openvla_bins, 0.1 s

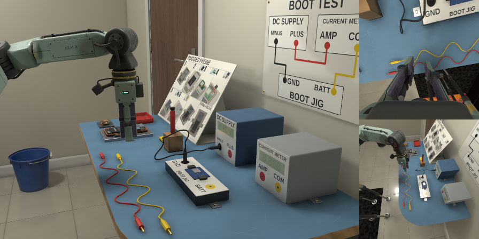R -140 36 950, 3 96 28, 15 27 -95, 26. Base. Camera 408, -1 -96 -27

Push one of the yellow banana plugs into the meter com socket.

124 128 136 128 92 116 55 128 128 128
